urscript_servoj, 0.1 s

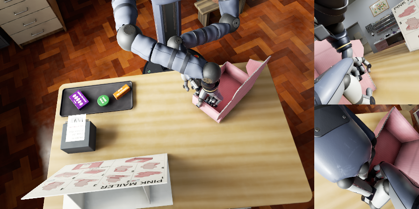R joints 83 11 -97 62 86 -74 -59, 613 -67 32, 29 -51 -81, -24 78 -58, 4, tips 16 33 108, 18 59 106, 6 45 63, -10 43 56, -22 42 51. L joints 37 -1 -70 93 -35 -89 85, 552 -87 53, 58 -5 -81, -79 -27 -55, 30, tips 16 -16 107, 16 -79 108, 7 -43 75, -10 -40 66, -22 -39 59. Torso joints 706. Camera 1003 -280 943, -45 4 -89, 28 95 -10
servoj([1.4533, 0.1958, -1.6918, 1.0875, 1.5075, -1.2934, -1.0384]) # right
rq_move(245) # right
set_thumb([0.016, 0.033, 0.108]) # right
set_index([0.018, 0.059, 0.106]) # right
set_middle([0.006, 0.045, 0.063]) # right
set_ring([-0.010, 0.043, 0.056]) # right
set_little([-0.022, 0.042, 0.051]) # right
servoj([0.6373, -0.0174, -1.2191, 1.6241, -0.6123, -1.5501, 1.4893]) # left
rq_move(175) # left
set_thumb([0.016, -0.016, 0.107]) # left
set_index([0.016, -0.079, 0.108]) # left
set_middle([0.007, -0.043, 0.075]) # left
set_ring([-0.010, -0.040, 0.066]) # left
set_little([-0.022, -0.039, 0.059]) # left
set_torso([0.706])

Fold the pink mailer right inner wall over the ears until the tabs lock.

servoj([1.4502, 0.1873, -1.6985, 1.0747, 1.5014, -1.2924, -1.0352]) # right
rq_move(238) # right
set_thumb([0.016, 0.031, 0.108]) # right
set_index([0.019, 0.061, 0.105]) # right
set_middle([0.006, 0.045, 0.062]) # right
set_ring([-0.011, 0.043, 0.056]) # right
set_little([-0.021, 0.041, 0.052]) # right
servoj([0.6296, -0.0125, -1.2092, 1.5924, -0.5799, -1.5337, 1.4942]) # left
rq_move(183) # left
set_index([0.015, -0.071, 0.111]) # left
set_little([-0.021, -0.039, 0.059]) # left
set_torso([0.705])
